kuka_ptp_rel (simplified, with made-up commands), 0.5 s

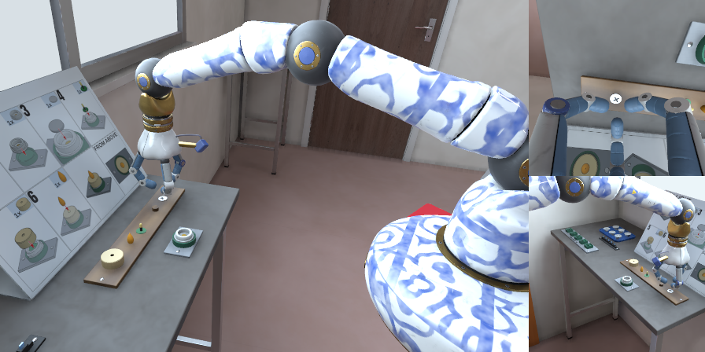R joints -3 69 4 44 -4 67 -82, 698 47 39, 0 -1 -100, 5 100 -1, 25, tips 0 -20 132, 18 10 133, -18 11 132. Torso joints 518. Camera 172 584 487, 40 -78 -48, -87 -49 8

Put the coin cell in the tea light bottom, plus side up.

PTP_REL {A1 0.11, A2 1.84, A3 0.01, A4 -1.65, A5 -0.06, A6 -0.19, A7 -0.18}
GRIP(24.6)
